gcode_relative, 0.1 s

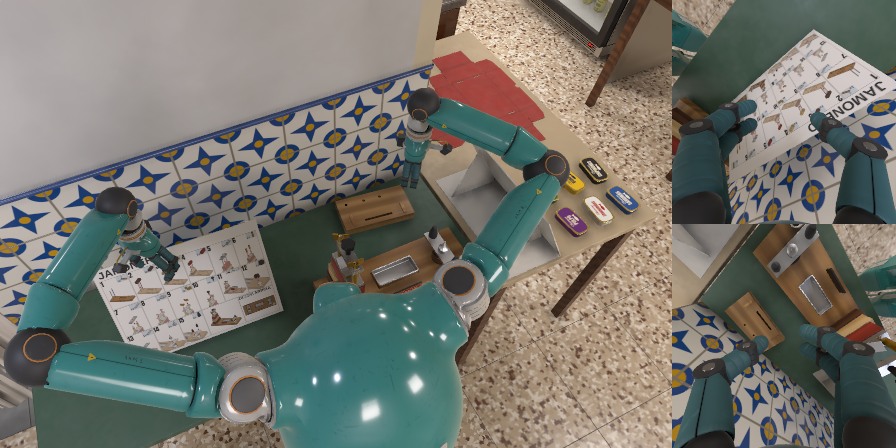R 388 -330 347, 0 0 -100, -79 61 0, 34, tips 0 -26 145, 12 24 146, -12 25 147. L 392 332 342, 0 0 -100, 68 73 0, 59, tips 0 39 145, 12 -38 147, -12 -38 147. Base. Camera -306 183 1336, 53 -23 -82, -41 -91 -1

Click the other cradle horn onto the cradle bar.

M2
